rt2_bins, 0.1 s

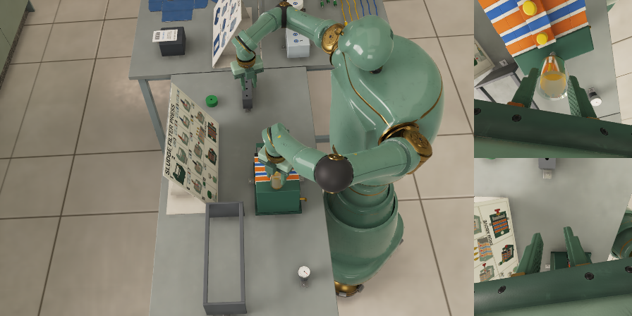R 367 -344 238, -2 -1 -100, -100 0 2, 32. L 399 77 233, 1 1 -100, -64 77 0, 42. Base. Camera 668 910 1584, -10 -57 -81, -96 27 -7

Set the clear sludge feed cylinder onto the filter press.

0 128 128 128 128 128 128 182 126 126 127 128 128 128 180 128 128 128
